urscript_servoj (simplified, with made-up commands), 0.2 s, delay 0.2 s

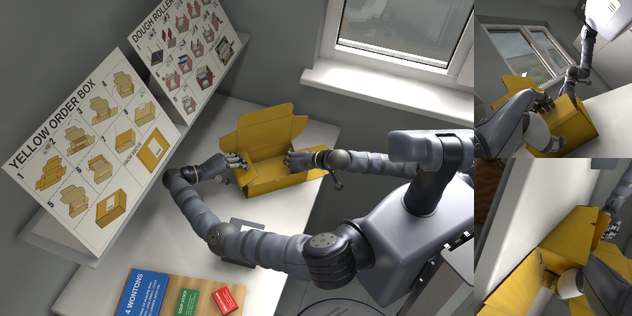R joints 35 30 -59 111 9 -57 -33, 566 -62 24, 80 -27 -53, 20 96 -19, 0, tips 13 39 124, 20 52 126, 5 50 123, -13 46 121, -27 49 109. L joints 54 26 -40 37 131 -100 -99, 570 169 77, -14 -75 -65, 12 64 -76, 60, tips 15 -10 125, 21 -85 125, 4 -84 125, -12 -85 122, -27 -87 109. Torso joints 695. Base. Camera -261 660 1286, 56 -33 -76, -51 -86 0
right: servoj([0.6109, 0.5259, -1.0270, 1.9308, 0.1520, -0.9871, -0.5823])
right: rq_move(255)
right: set_thumb([0.013, 0.039, 0.124])
right: set_index([0.020, 0.052, 0.126])
right: set_middle([0.005, 0.050, 0.123])
right: set_ring([-0.013, 0.046, 0.121])
right: set_little([-0.027, 0.049, 0.109])
left: servoj([0.9423, 0.4597, -0.6901, 0.6489, 2.2883, -1.7517, -1.7293])
left: rq_move(96)
left: set_thumb([0.015, -0.010, 0.125])
left: set_index([0.021, -0.085, 0.125])
left: set_middle([0.004, -0.084, 0.125])
left: set_ring([-0.012, -0.085, 0.122])
left: set_little([-0.027, -0.087, 0.109])
set_torso([0.695])
set_base([0.000, 0.000, 0.0000])

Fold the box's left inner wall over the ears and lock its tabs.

right: servoj([0.5833, 0.5362, -1.0357, 1.8949, 0.1058, -0.9289, -0.5796])
right: set_thumb([0.019, 0.073, 0.106])
right: set_index([0.019, 0.030, 0.116])
right: set_middle([0.004, 0.046, 0.121])
right: set_ring([-0.012, 0.042, 0.120])
left: servoj([0.9441, 0.4695, -0.7083, 0.7166, 2.2528, -1.6993, -1.6871])
left: rq_move(121)
left: set_thumb([0.015, -0.015, 0.125])
left: set_index([0.021, -0.079, 0.125])
left: set_middle([0.004, -0.080, 0.125])
left: set_ring([-0.012, -0.080, 0.122])
left: set_little([-0.028, -0.082, 0.109])
set_torso([0.694])
set_base([0.000, 0.000, -0.0004])
